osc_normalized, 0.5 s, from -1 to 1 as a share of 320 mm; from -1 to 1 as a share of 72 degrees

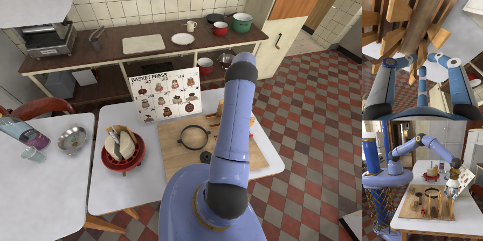R 571 -306 151, 1 0 -100, 100 0 1, 25, tips 0 -21 147, 18 10 146, -18 10 146. Base. Head -13 54. Camera 11 135 833, 57 -13 -81, -22 -97 0

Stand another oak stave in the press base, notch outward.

[0.000, 0.000, 0.000, 0.000, 0.000, 0.000, 0.87, 0.000, 0.022, 0.000, -0.015, -0.008, 0.000, 0.020, -0.013, 0.000, 0.000, 0.000, 0.000, 0.000, 0.000]
